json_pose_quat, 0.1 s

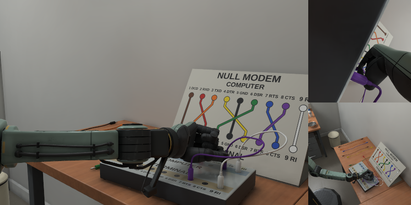R 196 -693 81, -16 -96 -22, 98 -17 4, 0, tips 21 49 129, 25 64 131, 8 52 82, -13 49 74. Base. Camera -465 -399 326, 97 -17 -17, -17 -99 0
{"arm": {"position": [0.196, -0.693, 0.081], "rotation": [0.413, 0.606, 0.492, -0.468], "gripper": 0.000, "thumb": [0.021, 0.049, 0.129], "index": [0.025, 0.064, 0.131], "middle": [0.008, 0.052, 0.082], "ring": [-0.013, 0.049, 0.074]}, "base": [0.000, 0.000, 0.000]}

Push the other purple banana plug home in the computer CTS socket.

{"arm": {"position": [0.196, -0.693, 0.072], "rotation": [0.410, 0.607, 0.496, -0.467], "thumb": [0.023, 0.055, 0.125], "index": [0.027, 0.056, 0.127], "middle": [0.008, 0.053, 0.080], "ring": [-0.013, 0.049, 0.072]}}
